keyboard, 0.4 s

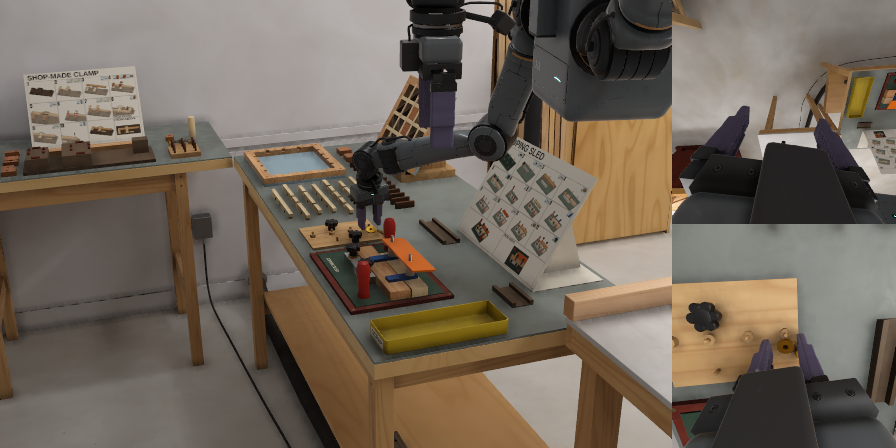R 72 846 2175, 0 97 26, 91 -11 40, 36. L 123 290 1079, 0 100 0, -4 0 100, 94. Base. Camera 883, -1 36 93, 100 2 0

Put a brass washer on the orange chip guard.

R> f9 w2 k1
